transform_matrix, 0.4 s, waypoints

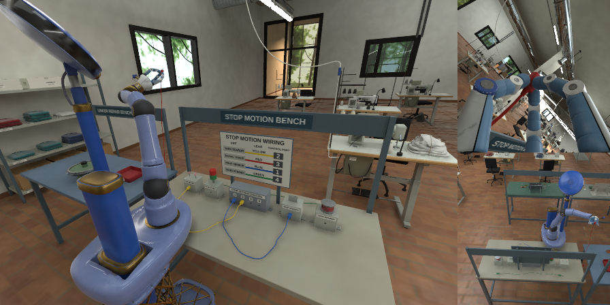R 508 281 1609, 84 -32 44, -52 -72 45, 9, tips 0 -14 144, 6 3 142, -13 8 145. Base. Camera -511 -643 1604, 83 41 -37, 42 -91 -5
matrix: -0.173 -0.521 0.836 0.508 0.610 -0.723 -0.324 0.281 0.773 0.454 0.443 1.609; gripper: 0.009; thumb: 0.000 -0.014 0.144; index: 0.006 0.003 0.142; middle: -0.013 0.008 0.145
base: 0.000 0.000 0.000

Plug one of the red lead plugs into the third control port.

gripper: 0.000; thumb: -0.002 0.003 0.135; index: 0.005 0.003 0.142; middle: 0.004 -0.013 0.129
base: -0.031 0.000 0.000
